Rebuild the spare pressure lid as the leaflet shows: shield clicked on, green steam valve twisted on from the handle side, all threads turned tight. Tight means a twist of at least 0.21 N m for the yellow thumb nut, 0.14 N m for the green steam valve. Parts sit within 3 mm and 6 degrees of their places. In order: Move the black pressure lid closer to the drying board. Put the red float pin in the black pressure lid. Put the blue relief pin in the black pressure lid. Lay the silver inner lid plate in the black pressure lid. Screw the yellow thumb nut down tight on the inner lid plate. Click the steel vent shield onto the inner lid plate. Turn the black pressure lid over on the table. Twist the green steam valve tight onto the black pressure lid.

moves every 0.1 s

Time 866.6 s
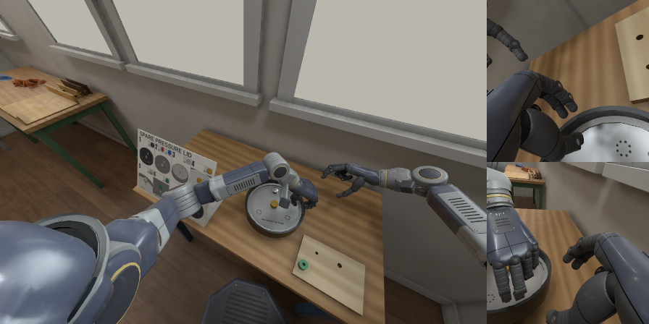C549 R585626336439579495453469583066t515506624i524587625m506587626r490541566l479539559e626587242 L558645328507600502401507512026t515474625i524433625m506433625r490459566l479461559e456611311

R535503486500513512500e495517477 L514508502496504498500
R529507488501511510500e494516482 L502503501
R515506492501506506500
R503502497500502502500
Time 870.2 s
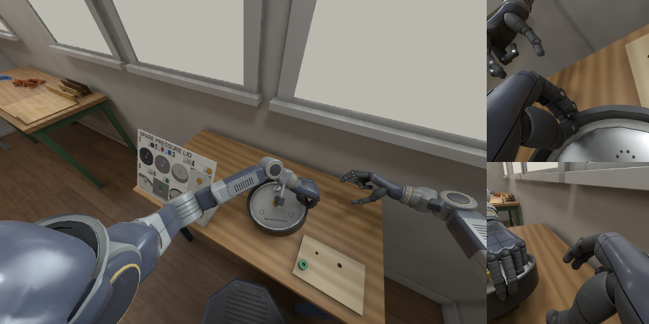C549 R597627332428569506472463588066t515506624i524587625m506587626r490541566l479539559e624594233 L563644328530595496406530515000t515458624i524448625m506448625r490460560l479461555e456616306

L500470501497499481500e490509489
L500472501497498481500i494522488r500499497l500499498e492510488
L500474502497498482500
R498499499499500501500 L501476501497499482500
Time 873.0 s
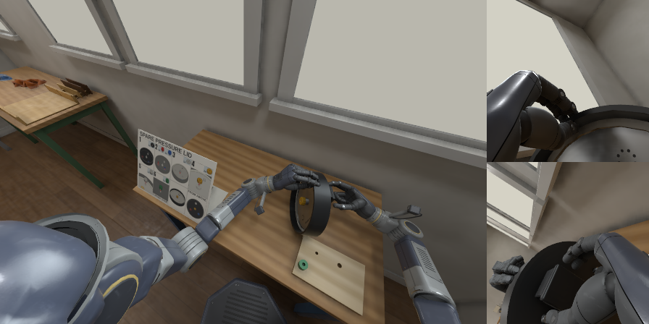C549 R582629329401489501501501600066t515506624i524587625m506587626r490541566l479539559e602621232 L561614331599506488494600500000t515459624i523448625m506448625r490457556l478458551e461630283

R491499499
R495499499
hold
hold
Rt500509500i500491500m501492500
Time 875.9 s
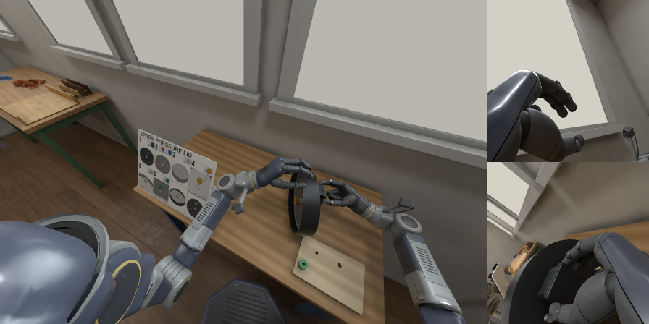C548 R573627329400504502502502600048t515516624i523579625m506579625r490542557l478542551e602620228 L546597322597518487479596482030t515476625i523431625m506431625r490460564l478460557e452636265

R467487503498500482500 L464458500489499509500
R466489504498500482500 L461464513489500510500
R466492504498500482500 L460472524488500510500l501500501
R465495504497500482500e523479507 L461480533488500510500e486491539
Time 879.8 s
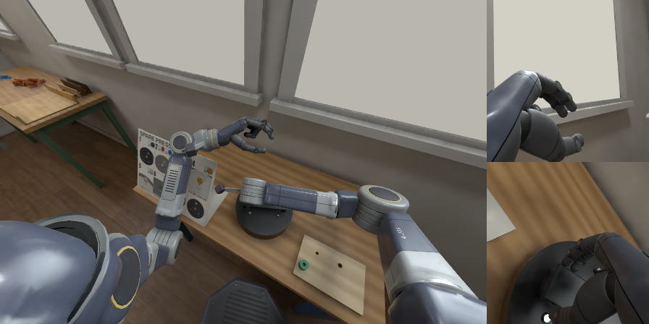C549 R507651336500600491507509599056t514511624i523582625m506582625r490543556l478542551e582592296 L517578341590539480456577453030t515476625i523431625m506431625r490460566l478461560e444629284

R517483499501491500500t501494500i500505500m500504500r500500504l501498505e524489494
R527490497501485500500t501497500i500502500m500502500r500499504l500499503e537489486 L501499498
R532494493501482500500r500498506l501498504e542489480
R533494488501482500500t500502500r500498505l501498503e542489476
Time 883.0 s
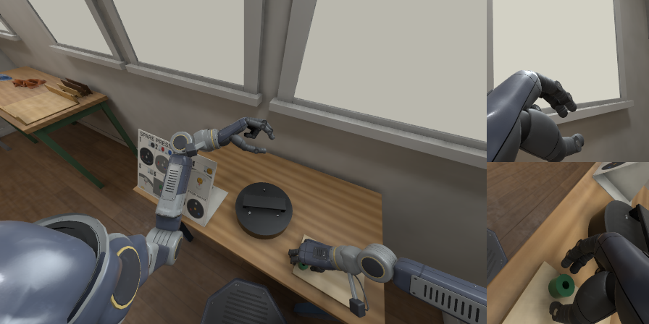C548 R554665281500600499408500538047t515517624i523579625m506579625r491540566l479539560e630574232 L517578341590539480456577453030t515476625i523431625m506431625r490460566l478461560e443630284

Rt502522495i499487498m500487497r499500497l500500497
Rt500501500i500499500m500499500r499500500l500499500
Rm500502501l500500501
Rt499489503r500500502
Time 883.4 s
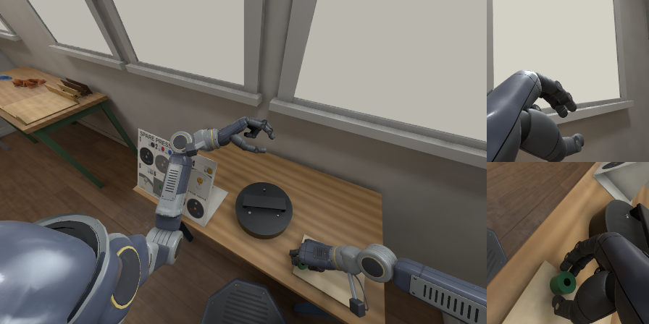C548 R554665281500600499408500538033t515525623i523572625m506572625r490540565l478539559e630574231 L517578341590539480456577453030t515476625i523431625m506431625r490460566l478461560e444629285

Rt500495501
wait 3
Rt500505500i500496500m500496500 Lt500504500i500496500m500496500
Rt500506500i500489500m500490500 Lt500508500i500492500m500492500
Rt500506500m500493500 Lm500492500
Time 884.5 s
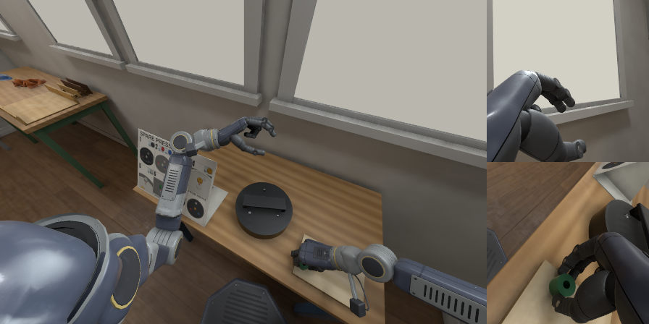C548 R555665281500600500408500538024t515526625i524565626m506565626r490540566l478539559e630574231 L517578341590539480456577453046t515484625i523423625m506423625r490460566l478461560e444629285

Rt501511497i499493498m500495498r500500497
Rl501500497
Rr500500497
R499498500r500500497l501500498
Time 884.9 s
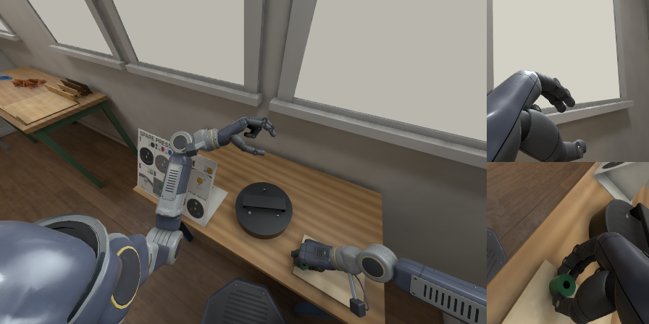C548 R555665281500600500408501538023t515527624i524564625m506564625r490540563l479539557e630574231 L517578341590539480456577453046t515484625i523423625m506423625r490460566l478461560e443629285

R499490500497503502500l501500498
R500481501494507505500r500500497l500500498
R501478503491510507500
R502478504490512508500r500501497l500500498
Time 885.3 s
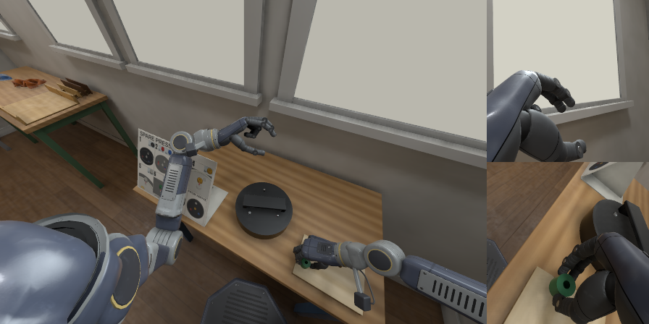C548 R555659282494599491412498547023t515527624i524564625m506564625r490540560l479540554e631571229 L517578341590539480456577453046t515484625i523423625m506423625r490460566l478461560e444629285

R502480505490512508500
R502480506489512509500r500501498l500501498
R503481508489513509500
R504482508489513508500
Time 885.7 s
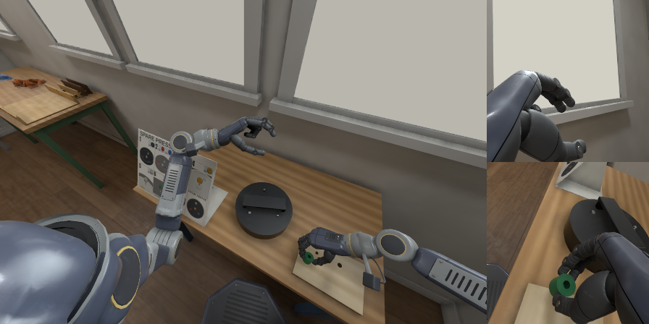C548 R555651284480596479421496561023t515527624i524564625m506564625r490541557l478540552e631571225 L517578341590539480456577453046t515484625i523423625m506423625r490460566l478461560e443629285

R503482508489512508500r500501499l500501499e501495499
R503482509489512508500
R503482509489512508500
R503482509490513509500r499502499l500501499
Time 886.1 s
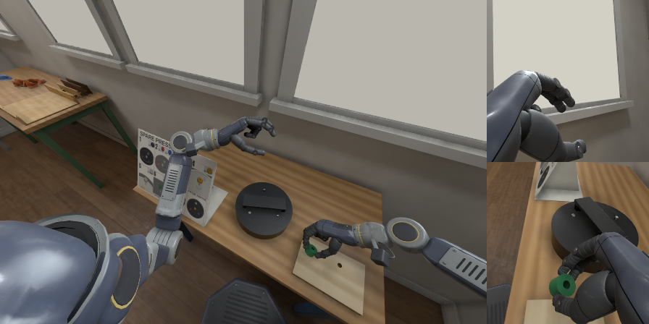C548 R557641288461586468436500577023t515527624i524564625m506564625r490542556l478541551e631569224 L517578341590539480456577453046t515484625i523423625m506423625r490460566l478461560e443629285

R503483510490513509500
R503483510489512508500
R504483510489512508500e501493504
R503484510489512509500
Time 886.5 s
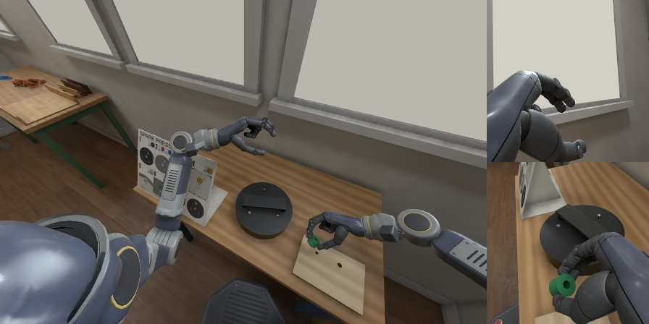C548 R557634292446576464450506586023t515527624i524564625m506564625r489543556l478542551e631567224 L517578341590539480456577453046t515484625i523423625m506423625r490460566l478461560e443630285

R503484511490512508500
R503484511490512508500 L500501498500500499500
R503485510489513509500 L503507491497499496500
R502484510489513509500e500500498 L508516484493499492500
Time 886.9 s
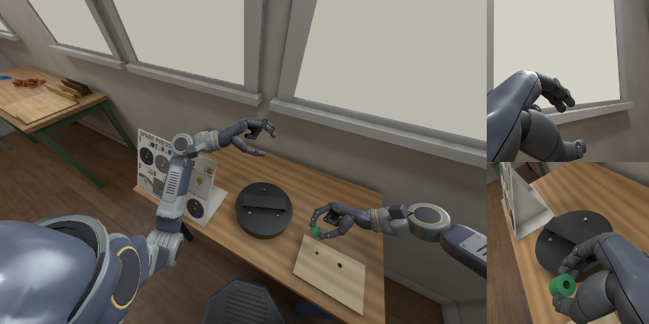C549 R559626298428560465468517593023t515527624i524564625m506564625r489543556l478542551e631566223 L518579339591536480458577451046t515484625i523423625m506423625r490460566l478461560e445631281

R502484510489512508500e499505499 L515527479491499489500
R503485511489512508500e499505500 L521535478490498487500
R503485511490513508500e499505496 L528535479489498487500
R502485511490513508500e499506495 L533530482489499488500
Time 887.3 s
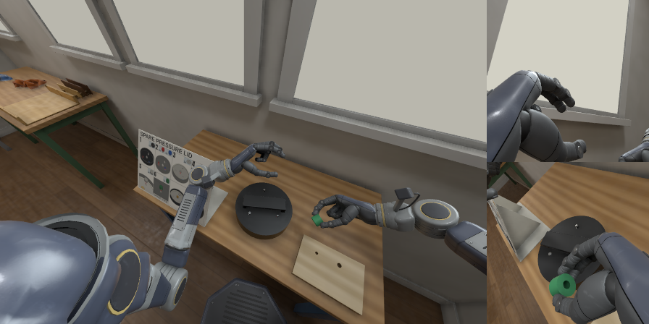C548 R560619304415544471483529594023t515527624i524564625m506564625r489543556l478542551e630568222 L528593331596515478474575439046t515484625i523423625m506423625r490460566l478461560e451636260

R501485512489512509500e499509497 L532520485491499489500
R500485512489512509500e499506499 L527510490493499491500
R499485512489513508500e500500498 L516504494496499495500
R499485511490513508500e499503498
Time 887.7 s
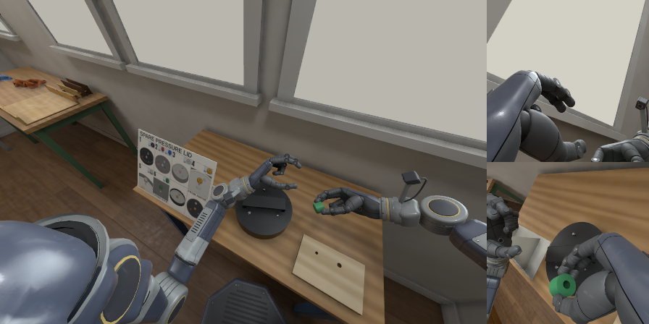C548 R560612310406529482497544590023t515527624i524564625m506564625r489543556l478542551e630570221 L540598326598500478485571431046t515484625i523423625m506423625r490460566l478461560e451636255

R499486511490512509500e500501499
R498486511489512509500e500501501
R498486512489512508500e500501502
R497486512489513508500e501495502
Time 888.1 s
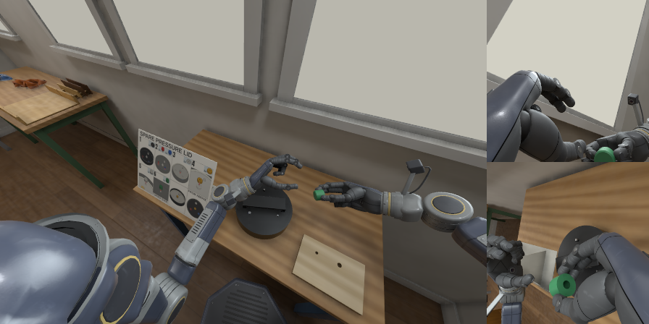C548 R560605316401514497506558581023t515527624i524564625m506564625r489543556l478542551e630571221 L540598326598500479485571431046t515484625i523423625m506423625r490460566l478461560e451636255

R494486512489513508500e501497503
R492487511490512509500
R488490510490512509500
R486492508490512508500
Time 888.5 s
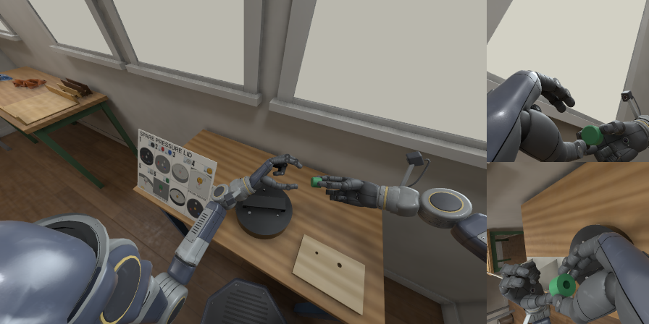C548 R557600321401503512511570570023t515527624i524564625m506564625r489543556l478542551e630567223 L540598326598500479485571431046t515484625i523423625m506423625r490460566l478461560e451636255

R490496504493507505500
R496498501498502501500
R499499499
hold
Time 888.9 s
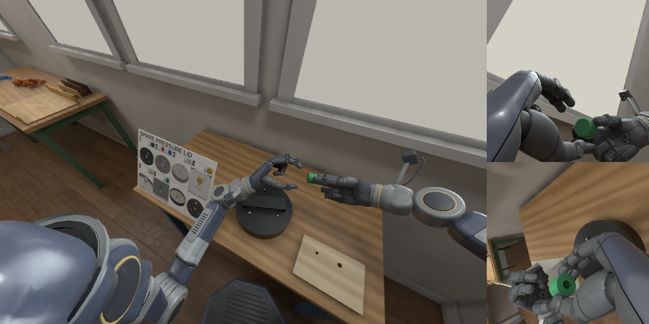C548 R554598323402499521513577563023t515527624i524564625m506564625r489543556l478542551e631564224 L540598326598500479485571431046t515484625i523423625m506423625r490460566l478461560e451636255

hold
hold
L497499500
hold
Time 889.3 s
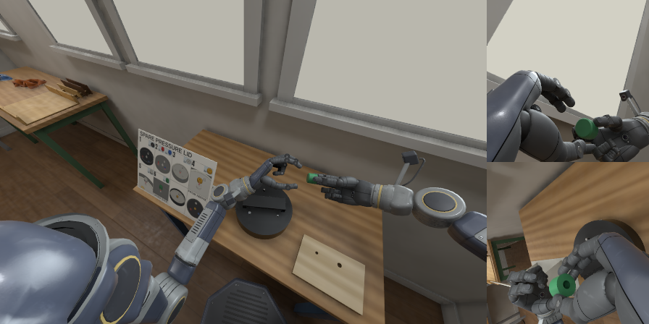C548 R554598323402499521513576563023t515527624i524564625m506564625r489543556l478542551e631564224 L540598326598500479485571431046t515484625i523423625m506423625r490460566l478461560e451636255

Rt502511498 L497499500
hold
hold
hold
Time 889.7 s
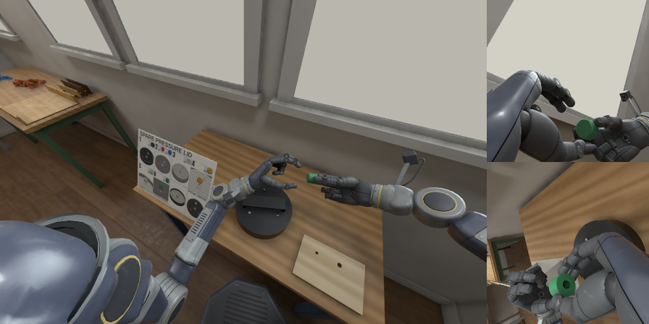C548 R554598323402499521513576563022t516527624i524564625m506564625r489543556l478542551e631564224 L539598327598500479485571431046t515484625i523423625m506423625r490460566l478461560e451636255

L510501495
L520501492
L520500493
L516500495
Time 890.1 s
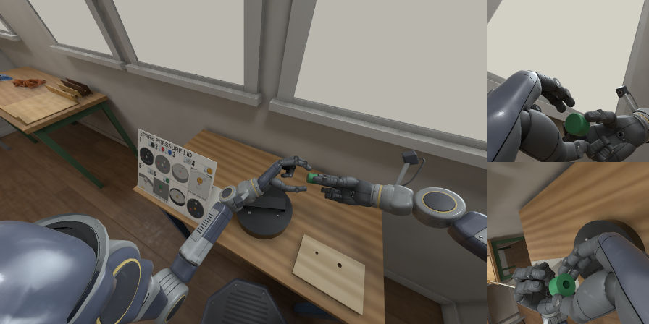C548 R554598323402499521513576563022t516527624i524564625m506564625r489543556l478542551e631564224 L547598325598500478484571431046t515484625i523423625m506423625r490460566l478461560e451636257

L510500497
L504500498
L501499498
hold
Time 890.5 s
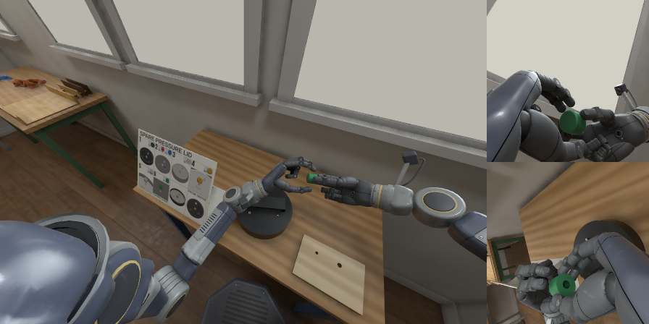C548 R554598323402499521513576563022t516527624i524564625m506564625r489543556l478542551e631564224 L550598324598500479485571431046t515484625i523423625m506423625r490460566l478461560e451636259

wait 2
Lt500490500i500508500m500508500
Lt500486500i500512500m500512500
Li500512500m500512500
Lt501497500i500501500m500501500
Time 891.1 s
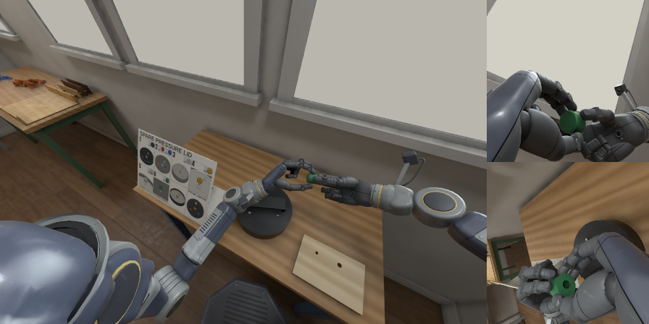C548 R554598323402499521513576563022t516527624i524564625m506564625r489543556l478542551e631564224 L550598324598500479485571431026t515473625i523433626m506432625r490460566l478461560e451636259

Lt501494498i500502499m500501499r500500499l501499498
Lt501490497i500504498m500503498r500500497
Lt501490497l501499497
Lt501490498i499506499m500505499r500500497
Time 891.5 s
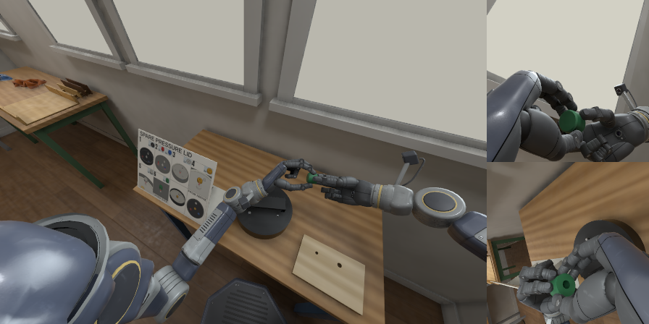C548 R554598323402499521513576563022t516527624i524564625m506564625r489543556l478542551e631564224 L550598324598500479485571431024t515471624i524433625m506432625r490460564l479460558e451636259

Lr500500497l500500498
Ll500500498
Lr500500497l500500498
Rt500505498i500496499m500498499 Ll500499498
R499500499501500500500t499500500i500499500m500499500 Lr500499497l500499498
R498500499503500499500t500498500i500502500m500502500
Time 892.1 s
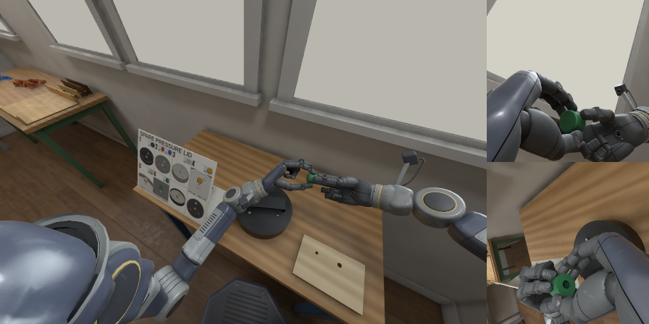C548 R554598323402499521513576564024t515526624i524564625m506565625r489543556l478542551e631564224 L550598324598500479485571431024t515471624i523433625m506433625r490460559l478459554e451636259

R498499499503500499500t500498500i500503500m500503500 Lt500490497r500499498l500499498
R504499498502500499500t500497500i500504500m500505500 L493499501499500500500
R515499496502500499500t500493500i500508500m500508500r500499502l500499501 L483499504499500501500r500499498l500499498
R522503495504499496500t500486500i500516500m500515500r501496504l501497503 L480498507497502505500
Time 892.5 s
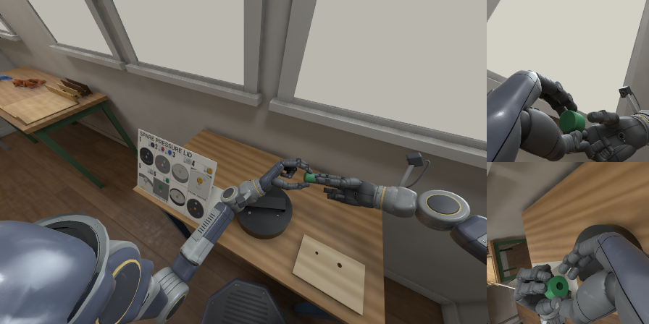C548 R558598323402500521514573566032t515522624i524569626m506570625r490543556l478542551e630567221 L546598325598501479484570430023t514471624i523433625m506433625r490459557l478458552e451636257

R523510495507496491500t500485500i500517500m500516500r500499505l501497504 L483497511493503511500
R519518499509494488500m500512500r500499503l501498506e498513496 L487499514491502515500t502491498r499499499
R510525503510494487500m500506500r500500506e498517504 L488502515491501516500
R502529505511494487500e498519507 L489505515491500516500
